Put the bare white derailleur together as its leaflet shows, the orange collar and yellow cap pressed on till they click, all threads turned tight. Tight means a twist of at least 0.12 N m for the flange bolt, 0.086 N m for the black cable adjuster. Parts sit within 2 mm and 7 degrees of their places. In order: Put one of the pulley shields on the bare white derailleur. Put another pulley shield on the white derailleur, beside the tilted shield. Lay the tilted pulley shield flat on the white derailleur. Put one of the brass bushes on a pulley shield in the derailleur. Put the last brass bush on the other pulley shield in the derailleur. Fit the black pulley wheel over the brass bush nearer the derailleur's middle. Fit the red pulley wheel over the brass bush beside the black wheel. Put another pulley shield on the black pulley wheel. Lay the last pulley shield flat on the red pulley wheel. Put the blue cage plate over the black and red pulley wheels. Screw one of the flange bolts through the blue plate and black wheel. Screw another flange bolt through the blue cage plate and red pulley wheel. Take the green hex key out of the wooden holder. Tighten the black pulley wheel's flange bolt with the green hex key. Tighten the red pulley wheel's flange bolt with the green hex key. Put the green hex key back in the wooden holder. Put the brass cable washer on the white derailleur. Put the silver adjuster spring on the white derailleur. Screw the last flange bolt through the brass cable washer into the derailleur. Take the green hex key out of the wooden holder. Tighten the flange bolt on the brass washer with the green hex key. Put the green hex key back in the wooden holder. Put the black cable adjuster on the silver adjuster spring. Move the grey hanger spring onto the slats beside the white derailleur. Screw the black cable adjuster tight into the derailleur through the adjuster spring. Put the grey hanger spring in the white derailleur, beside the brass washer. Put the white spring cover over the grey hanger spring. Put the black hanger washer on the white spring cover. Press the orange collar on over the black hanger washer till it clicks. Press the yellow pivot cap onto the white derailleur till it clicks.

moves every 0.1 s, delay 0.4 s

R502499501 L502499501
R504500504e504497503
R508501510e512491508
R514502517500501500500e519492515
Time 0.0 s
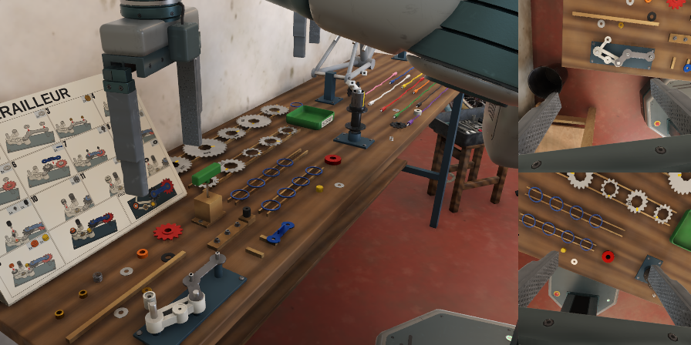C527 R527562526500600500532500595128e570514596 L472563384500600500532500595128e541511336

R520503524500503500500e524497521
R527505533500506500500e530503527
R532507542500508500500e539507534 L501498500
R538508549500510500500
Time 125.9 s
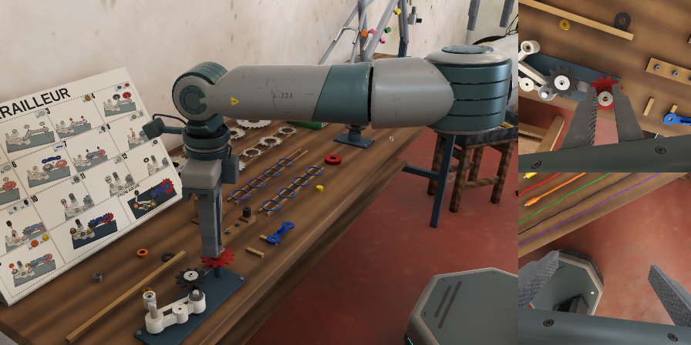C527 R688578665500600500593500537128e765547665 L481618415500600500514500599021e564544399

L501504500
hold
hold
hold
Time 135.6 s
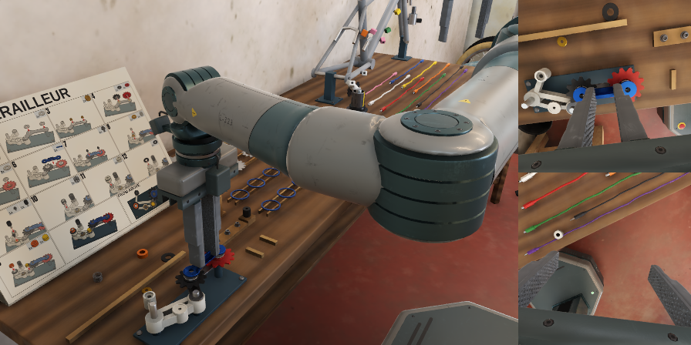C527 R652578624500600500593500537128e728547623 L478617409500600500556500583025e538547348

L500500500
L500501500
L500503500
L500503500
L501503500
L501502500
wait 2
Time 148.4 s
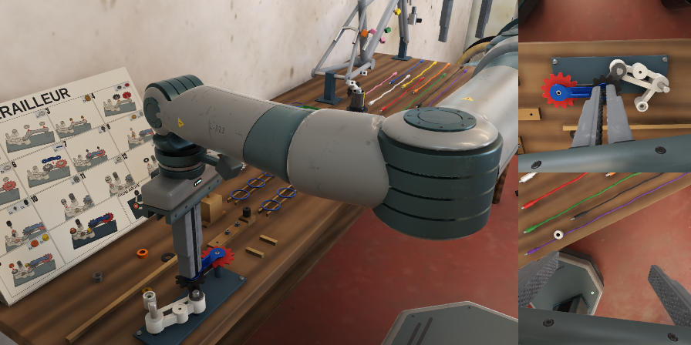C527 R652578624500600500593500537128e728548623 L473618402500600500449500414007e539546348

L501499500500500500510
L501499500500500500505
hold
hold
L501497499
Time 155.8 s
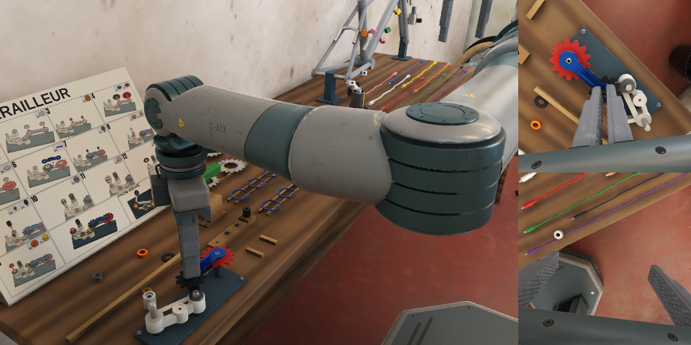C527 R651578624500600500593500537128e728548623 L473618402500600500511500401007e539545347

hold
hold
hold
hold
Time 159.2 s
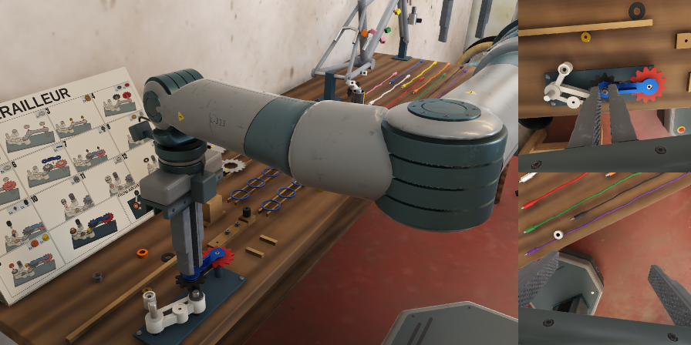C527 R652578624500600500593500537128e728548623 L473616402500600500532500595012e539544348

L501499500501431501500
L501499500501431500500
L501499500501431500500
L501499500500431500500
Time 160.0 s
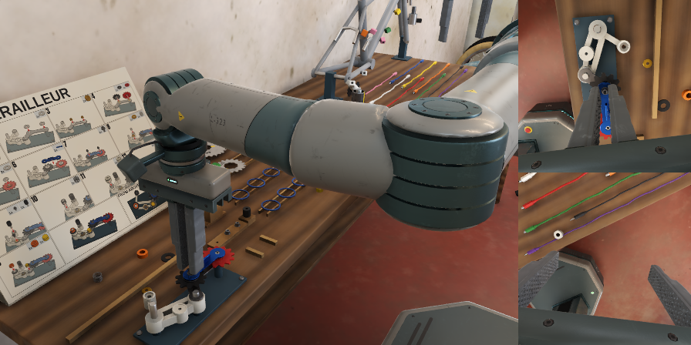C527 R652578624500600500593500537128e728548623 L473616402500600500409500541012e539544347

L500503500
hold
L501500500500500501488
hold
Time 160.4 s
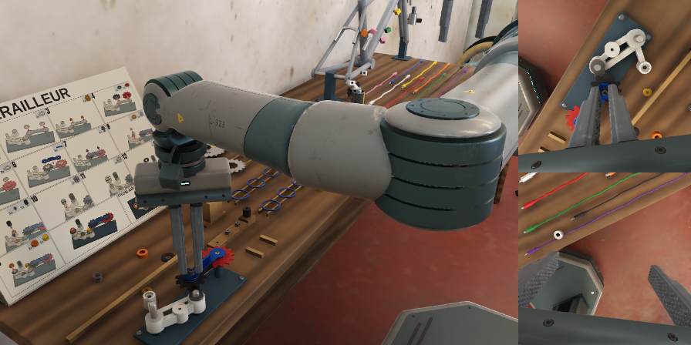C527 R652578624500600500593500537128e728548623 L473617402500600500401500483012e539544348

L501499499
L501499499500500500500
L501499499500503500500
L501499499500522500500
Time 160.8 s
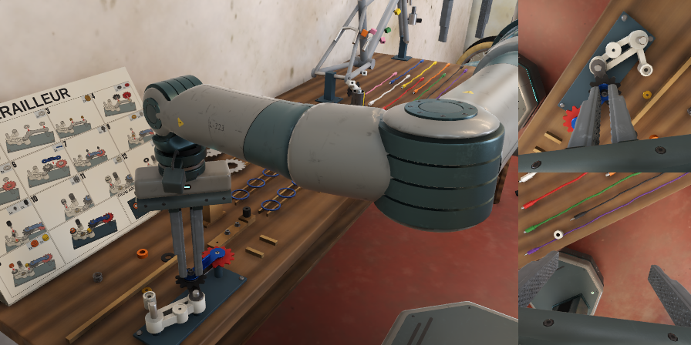C527 R651578624500600500593500537128e728548623 L473618402500600500402500481007e539544348

L501499499500543500500
L501499499500559500500
L501499499500566500500
L501499499499568500500
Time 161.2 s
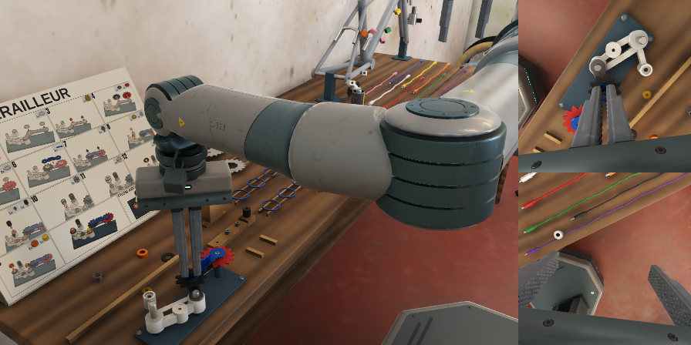C527 R652578624500600500593500537128e728548623 L473618402500600500402500482007e539544347

Re499499500 L501499499499569500500e498506501
L501499499499569500500
L501499499499569500500
L501499499499569500500
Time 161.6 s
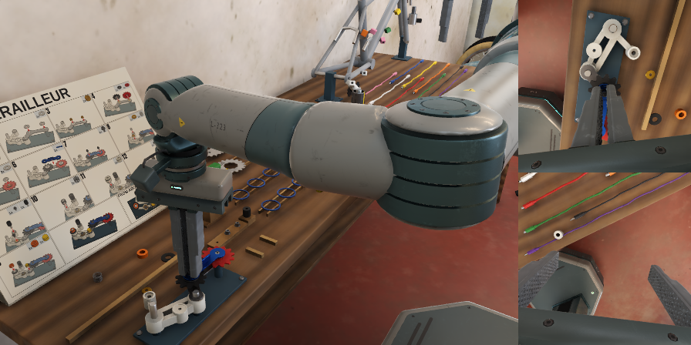C527 R652578624500600500593500537128e728548623 L473618402500600500411499546007e539544347

L501499499499569500500
L501499499499569500500
L501499499499569500500
L501499499500569500500
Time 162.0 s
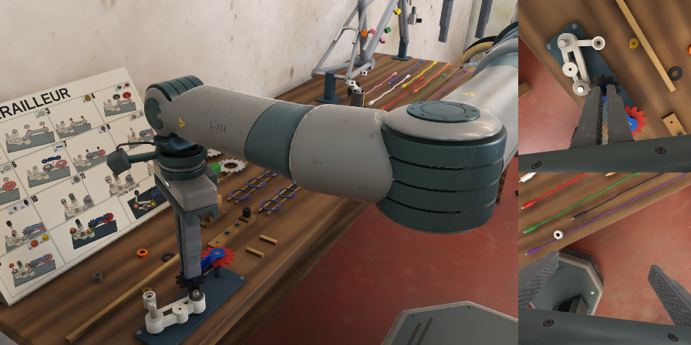C527 R652578624500600500593500537128e728548623 L473618402500600500460500592007e539545347

L501499499500569500500
L501499499499569500500
L501499499499569500500
L501499499499569500500
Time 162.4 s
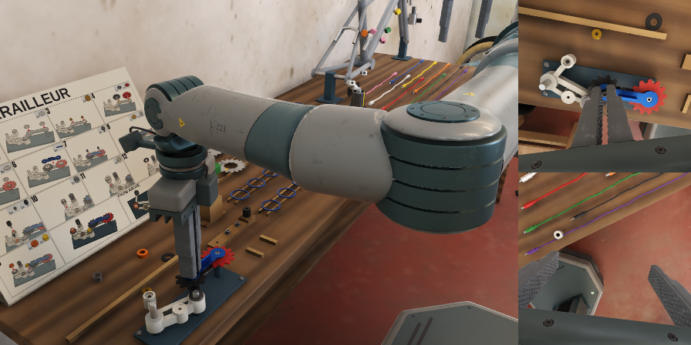C527 R652578624500600500593500537128e728548623 L473618402499600500546500589007e539545347

L501499499500569500500
L501499499500569500500
L501499499500569500500
L501499499500569500500
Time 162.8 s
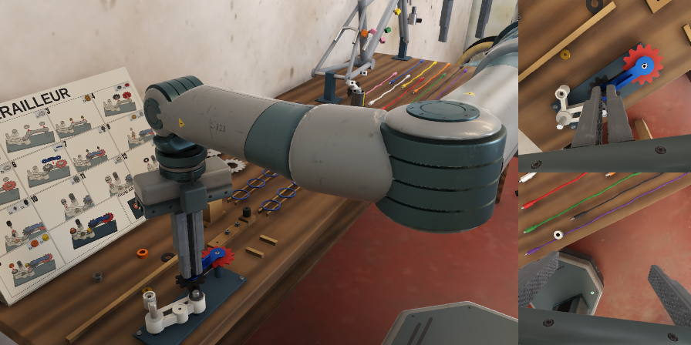C527 R652578624500600500593500537128e728548623 L473618402500600500592500540007e539545347

L501499499499569500500
L501499499499569500500
L501499499500569500500
L501499499500569500500
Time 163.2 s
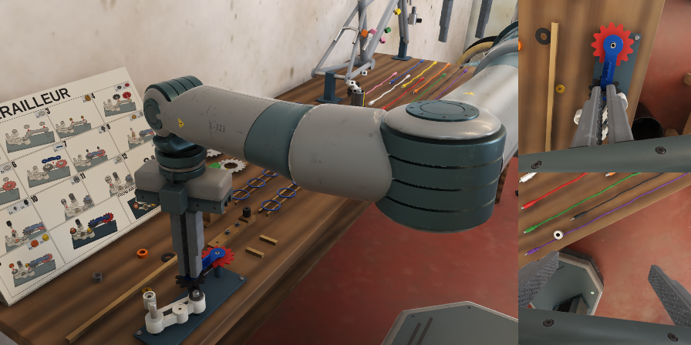C527 R652578624500600500593500537128e728548623 L473618402500600500593500463007e539544347

L501499499500569500500
L501499499500569500500
L501498499500565500500
L501498499500547500500
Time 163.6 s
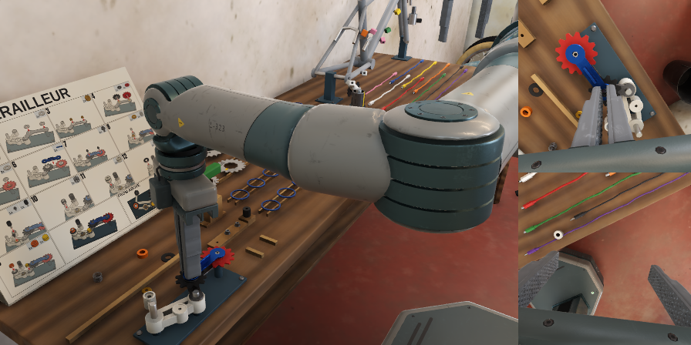C527 R652578624500600500593500537128e728548623 L473618402500600500530500405007e539545348

hold
hold
hold
hold
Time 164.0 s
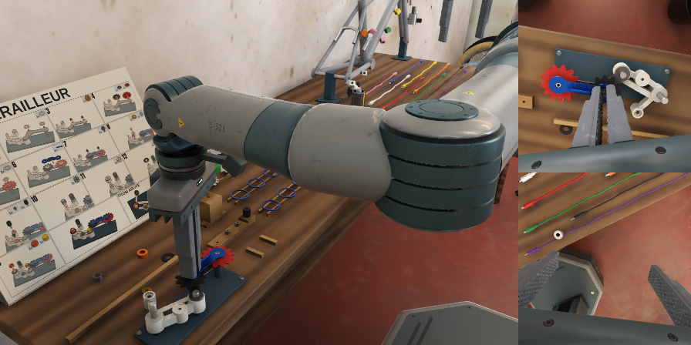C527 R652578624500600500593500537128e728548623 L473618402500600500456500410007e539544348

L501498499500500500500
hold
hold
L501498499500500500510
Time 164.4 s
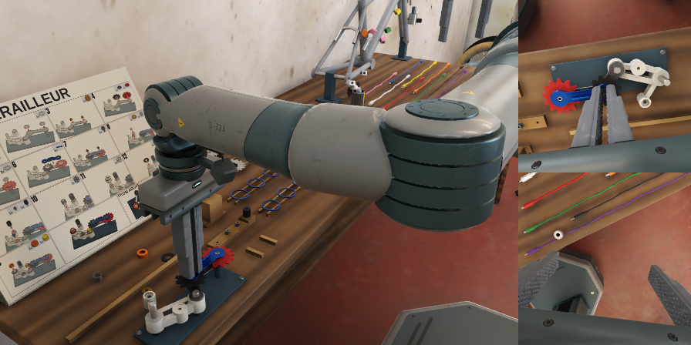C527 R651578624500600500593500537128e728548623 L473618402500600500444500417007e539544348

L501498499500499500505
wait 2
L501498501
L501494501
L501492500500489500500
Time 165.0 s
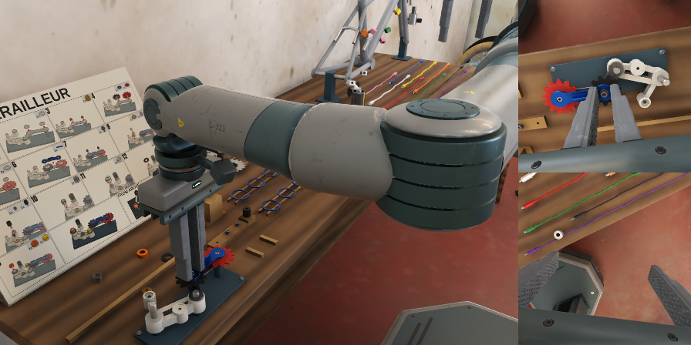C527 R652578624500600500593500537128e728548623 L473618401500600500443500418012e539544347

L501493500500468500500
L500496500500448500500
L500498500500436500500
L501499500500432500500
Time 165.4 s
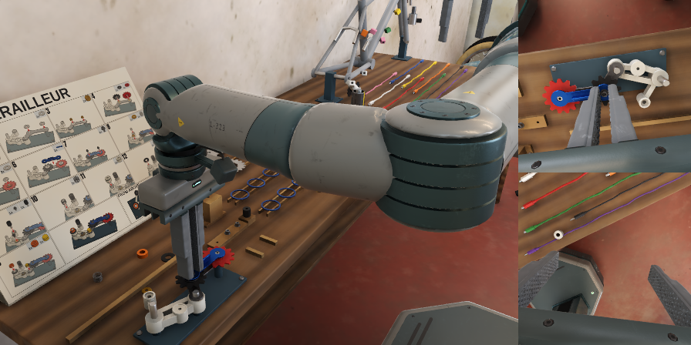C527 R651578624500600500593500537128e728548623 L473618402500600500444500417012e539544347

L501499499500431500500
L501499499500431500500
L501499499500431500500
L501499500500431500500
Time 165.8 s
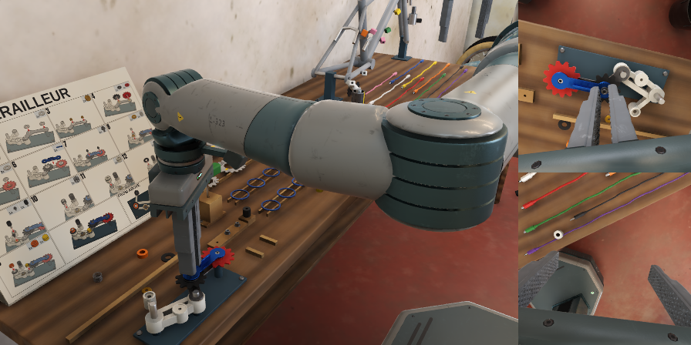C527 R652578624500600500593500537128e728548623 L473616402500600500487500401012e539544348

L501499500500431500500
L501499500500431500500
L501499500500431500500
L501499500500431500500
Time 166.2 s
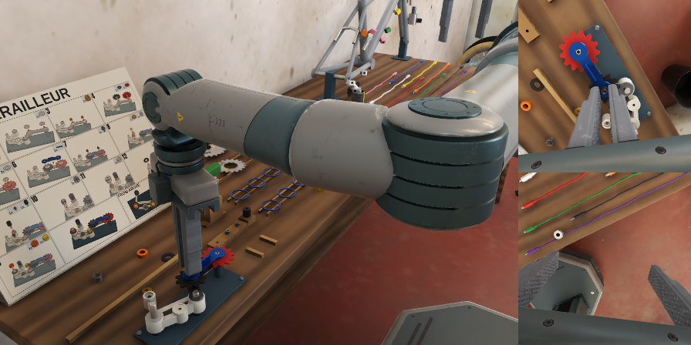C527 R652578624500600500593500537128e728548623 L473616402500600500561500421012e539544347

L501499500500431500500
L501499499500431500500
L501499499500432500500
L501499499500432500500
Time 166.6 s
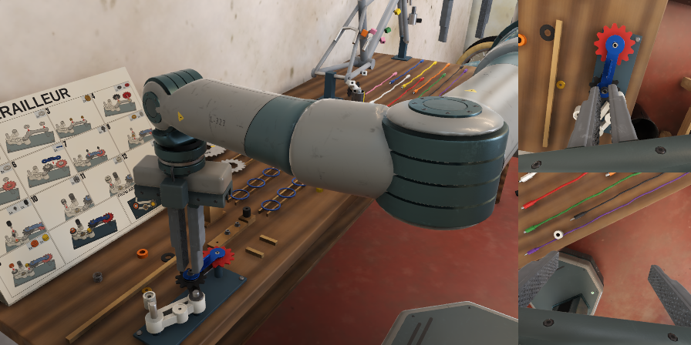C527 R652578624500600500593500537128e728548623 L473616402500600500600500497012e539544347

L501499500500431500500
L501499500500431500500
L500499500500431500500
L500499500500431500500
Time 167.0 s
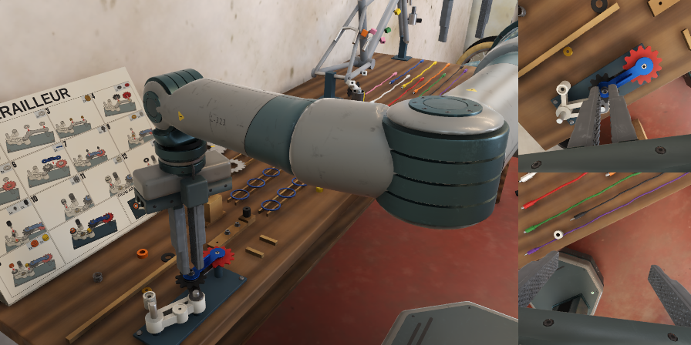C527 R652578624500600500593500537128e728548623 L473616402500600500573500568012e539543347

L501500500500431500500
L501500500500431500500
L501499499500431501500
L501499499500431501500
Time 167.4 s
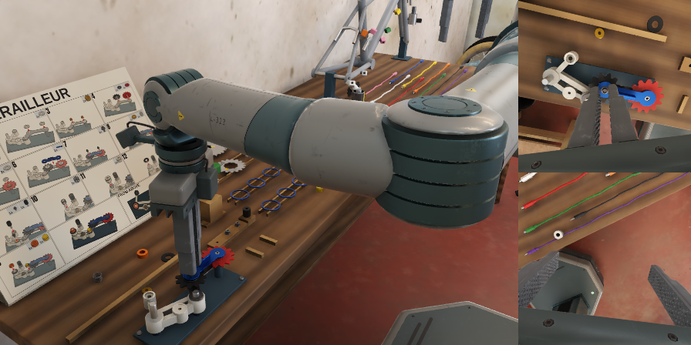C527 R652578624500600500593500537128e728548623 L473616402500600500503500600012e539544348

L501499499501431501500
L501499500501431500500
L501499500501431500500
L501501500500443500500
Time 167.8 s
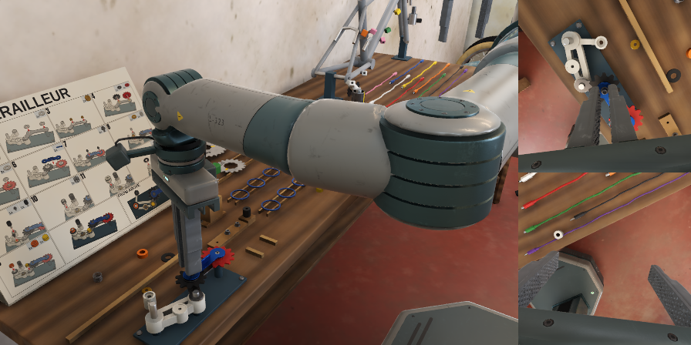C527 R652578624500600500593500537128e728548623 L473616402500600499439500579012e538544348

L501506500500464500500
L501507500
L501506500
hold
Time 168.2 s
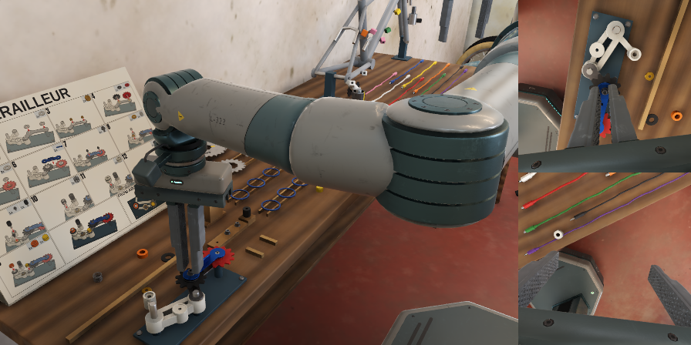C527 R652578624500600500593500537128e728548623 L473616402500600500401500513012e539543348

hold
L501499499500500500488
hold
hold
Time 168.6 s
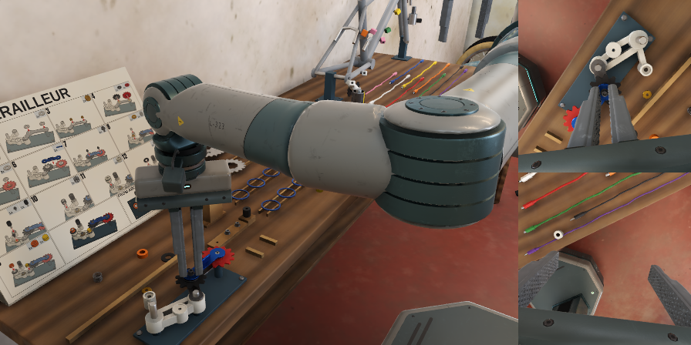C527 R652578624500600500593500537128e728548623 L473618402500600500402500481012e539544348

hold
L501499500500512500500
L501499500500532500500
L501499500500552500500
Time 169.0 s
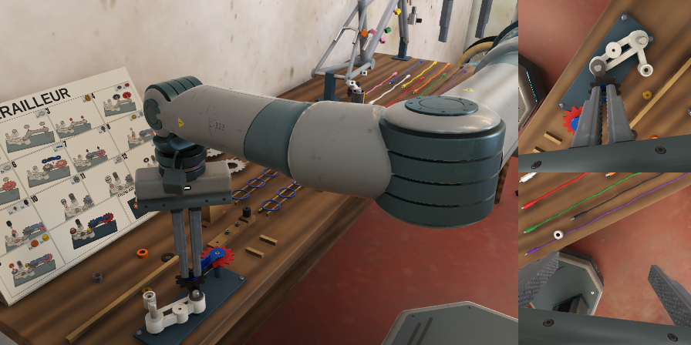C527 R651578624500600500593500537128e728548623 L473618402500600500402500481007e539543348

L501499500500563500500
L501499500500568500500
L501499500500569500500
L501499499500569500500
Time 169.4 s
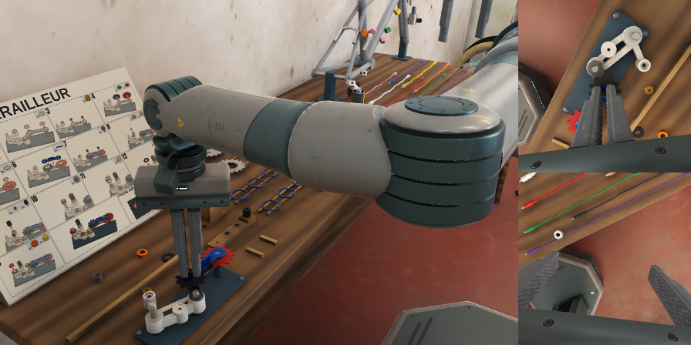C527 R652578624500600500593500537128e728548623 L473618402500600500400500501007e539543348

L501499499500569500500e499504499
L501499499500569500500
L501499499500569500500
L501499499500569500500
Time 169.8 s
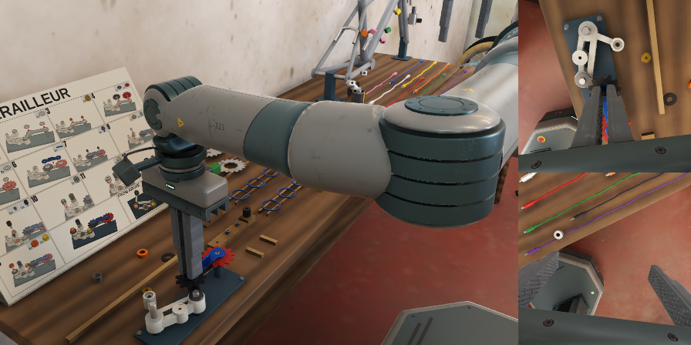C527 R651578624500600500593500537128e728548623 L473618402500600500435500576007e539543348

L501499499500569500500
L501499499499569500500
L501499499499569500500
L501499499499569500500
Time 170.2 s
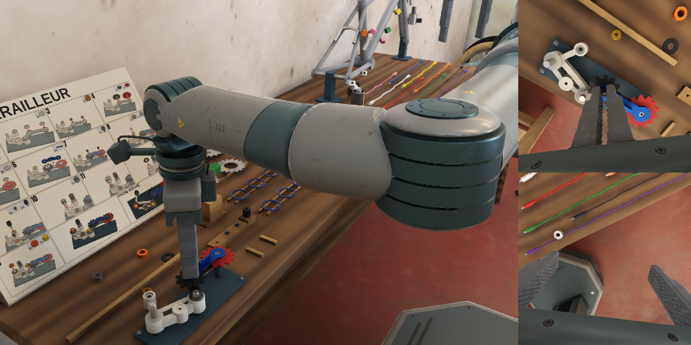C527 R652578624500600500593500537128e728548623 L473618402500600500498500600007e539544348

L501499499500569500500
L501499499500569500500
L501498499500569500500
L501498499500569500500
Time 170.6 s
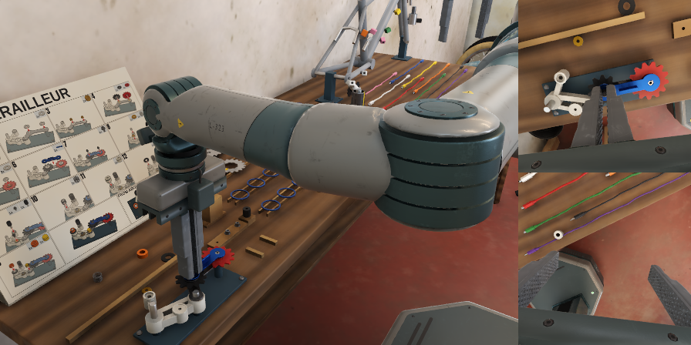C527 R652578624500600500593500537128e728548623 L473618402500600500570500572007e539544348

L501498499500569501500
L501498499500569501500
L501498499500569501500
L501498499500569500500
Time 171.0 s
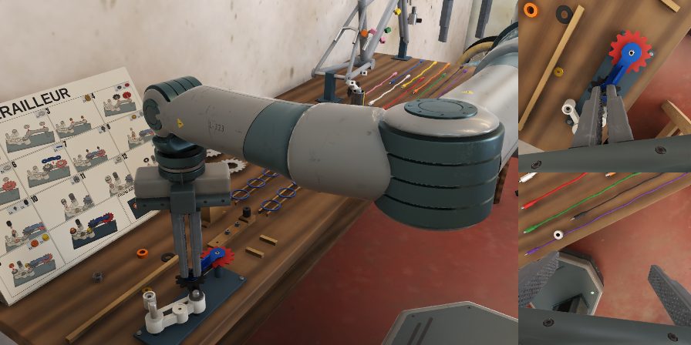C527 R652578624500600500593500537128e728548623 L473618402500600500600500501007e538544348

L501498499500568500500
L501498499499568500500
L501498499499569500500
L501498499500569500500
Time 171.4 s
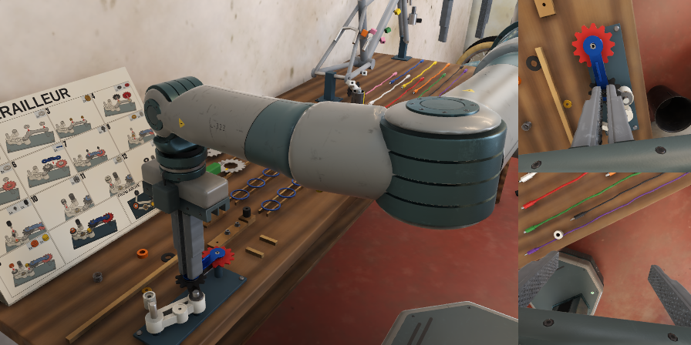C527 R651578624500600500593500537128e728548623 L473618402500600500572500430007e539544347

L501498499500569500500
L501498499500557500500
L501498499500536500500
L501498499500517500500
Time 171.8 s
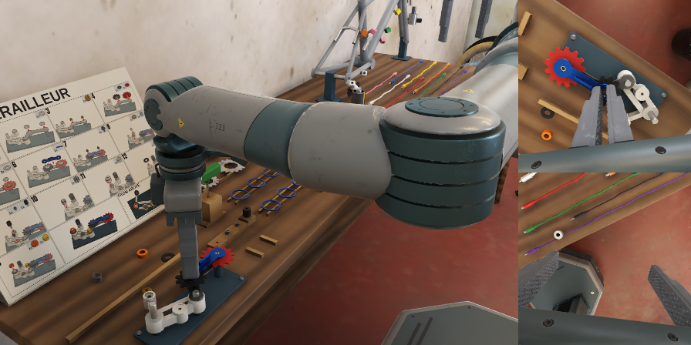C527 R651578624500600500593500537128e728548623 L473618402500600500502500400007e539544348

hold
hold
hold
L501498499500499500510
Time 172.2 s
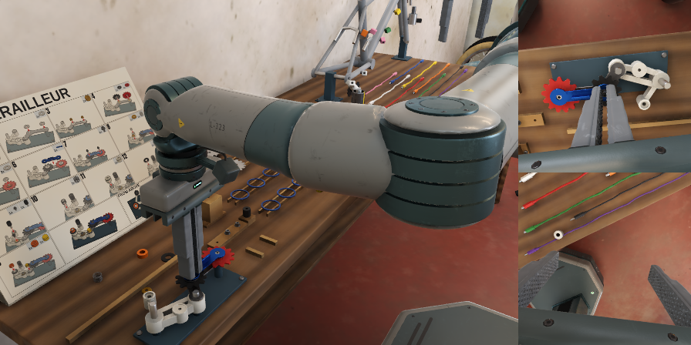C527 R651578624500600500593500537128e728548623 L473618402500600500446500416007e539544348

L501498499500499500505
hold
hold
hold
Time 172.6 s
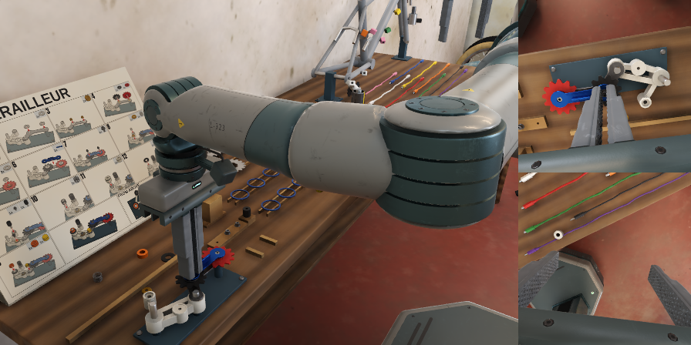C527 R651578624500600500593500537128e728548623 L473618402500600500443500418017e539543347

hold
hold
L501495500
L501490501500497500500
L503485507500482500500
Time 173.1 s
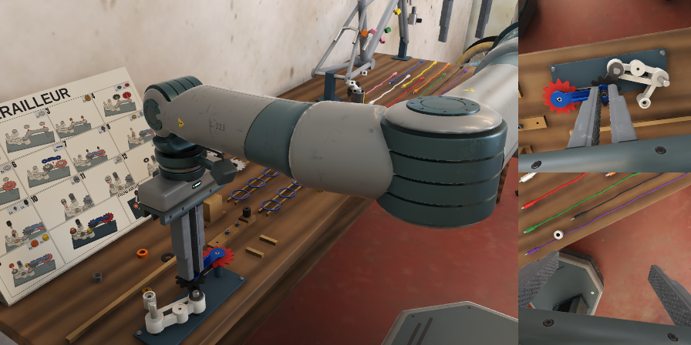C527 R651578624500600500593500537128e728548623 L473618401500600500444500417012e539543347

L505484515500464500500
L507487523500449500500
L508491527500442500503
L510495530500439500500
L510498531500438500500e485519511
